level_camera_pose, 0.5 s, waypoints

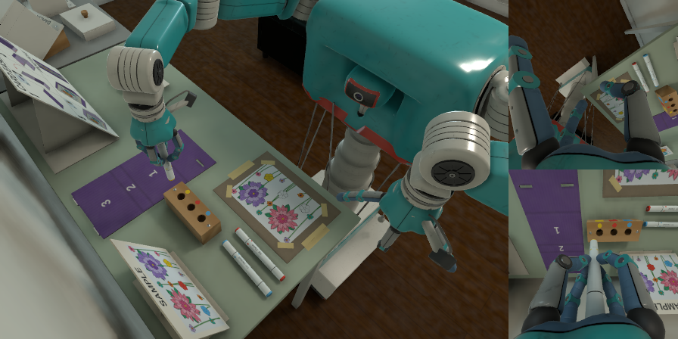R -177 547 436, 0 100 -1, -6 -1 -100, 8, tips 0 -13 123, 15 0 123, 0 9 122, -8 0 122. L 238 501 245, 1 100 0, -63 1 -77, 31, tips 0 22 123, 96 0 109, 0 -22 123, -96 0 108. Base. Camera 740, 2 80 60, 100 -3 0
R456637359500600499494499400008t500500500i500500500m500500500r500500500 L560625311501600500437501423031t500500500i500500500m500500500r500500500 B500500500

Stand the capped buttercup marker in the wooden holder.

R455637359500600499494499400000t500524484i467500476m500470474r529500474 L559625311501600501437501423031i499500501 B502497531
